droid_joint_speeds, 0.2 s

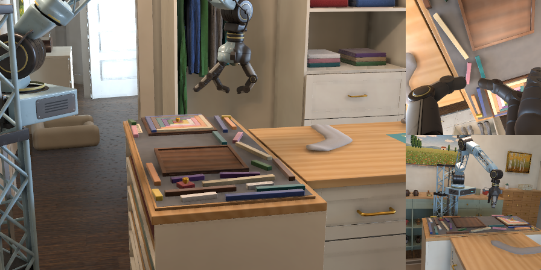R joints 50 40 31 94 -23 55 -131, 678 -330 201, -2 3 -100, -49 87 4, 23, tips 0 -26 158, 30 122 160, 0 20 160, -30 120 161. Torso joints 600. Base. Camera -916 -1480 575, 75 60 -26, 63 -78 0

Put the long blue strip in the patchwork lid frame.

[-0.26, 0.19, 0.01, -0.12, -0.09, -0.04, 0.07, 0.87, 0.000, -0.008, -0.005, 0.000, 0.000, 0.000, 0.000, -0.007, 0.003, 0.000, 0.000, 0.000, 0.000, 0.000, 0.000, 0.00]
